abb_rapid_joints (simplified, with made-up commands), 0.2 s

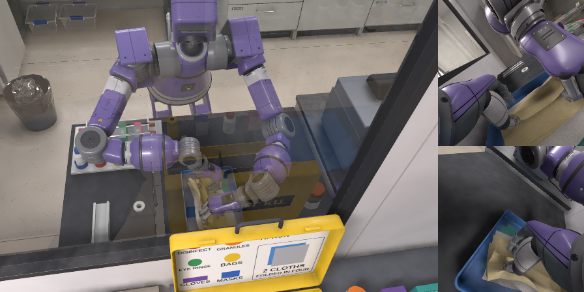R joints 103 38 -87 117 74 -66 -4, 406 -28 29, -3 -24 -97, 12 96 -24, 21, tips 15 29 124, 21 66 125, 4 64 125, -12 65 122. L joints 85 15 -46 71 89 -77 -61, 547 -42 57, -3 -25 -97, 12 96 -25, 28, tips 15 -26 125, 21 -68 125, 4 -68 125, -13 -69 122. Torso joints 340. Base. Camera 1152 -252 1169, -61 22 -76, 28 96 5
T_ROB_R: MoveAbsJ [103.2,38.0,-87.2,117.0,74.1,-65.7,-4.3], v10, fine, tool0;
T_ROB_R: g_MoveTo 21.4;
T_ROB_R: Set_thumb [14.7,28.5,124.1];
T_ROB_R: Set_index [20.8,65.5,125.0];
T_ROB_R: Set_middle [3.8,64.3,125.5];
T_ROB_R: Set_ring [-12.1,64.7,122.0];
T_ROB_L: MoveAbsJ [85.2,15.3,-45.8,71.4,89.1,-77.3,-61.2], v10, fine, tool0;
T_ROB_L: g_MoveTo 27.6;
T_ROB_L: Set_thumb [15.3,-25.5,124.8];
T_ROB_L: Set_index [21.2,-67.9,125.4];
T_ROB_L: Set_middle [3.7,-68.4,125.4];
T_ROB_L: Set_ring [-12.9,-68.6,122.0];
Set_torso [339.7];
Set_base [0.0,0.0,0.0];

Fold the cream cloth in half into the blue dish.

T_ROB_R: MoveAbsJ [103.0,38.8,-87.1,117.4,74.2,-65.5,-4.8], v30, fine, tool0;
T_ROB_R: g_MoveTo 14.6;
T_ROB_R: Set_thumb [14.7,31.9,124.1];
T_ROB_R: Set_index [20.8,61.7,125.0];
T_ROB_R: Set_middle [3.8,59.4,125.4];
T_ROB_R: Set_ring [-12.1,58.9,122.0];
T_ROB_L: g_MoveTo 27.3;
T_ROB_L: Set_thumb [15.5,-26.1,124.4];
T_ROB_L: Set_index [21.2,-68.7,125.5];
T_ROB_L: Set_ring [-12.8,-68.8,122.0];
Set_base [-0.2,0.1,0.0];
